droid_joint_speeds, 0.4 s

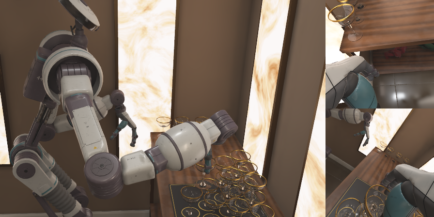R joints 24 67 12 105 103 -89 -61, 533 -497 974, 0 0 -100, 26 97 0, 73, tips 22 13 153, 30 107 155, 6 105 154. L joints 5 14 4 136 24 -104 23, 365 209 747, -42 -26 -87, -89 -8 46, 119, tips 21 14 152, 30 -130 154, 6 -130 154. Torso joints 468. Base. Camera -86 -1654 1732, 32 87 -38, 94 -33 4

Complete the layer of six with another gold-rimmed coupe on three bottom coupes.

[0.03, -0.09, -0.07, -0.10, -0.02, 0.06, -0.12, 0.51, 0.000, 0.000, 0.000, 0.000, 0.000, 0.000, 0.000, 0.000, 0.000, 0.00, 0.00, 0.00, 0.00, 0.00, 0.00, 0.00, 0.00, 0.000, 0.000, 0.000, 0.000, 0.000, 0.000, 0.000, 0.000, 0.000, 0.000, 0.000, 0.000, 0.000]
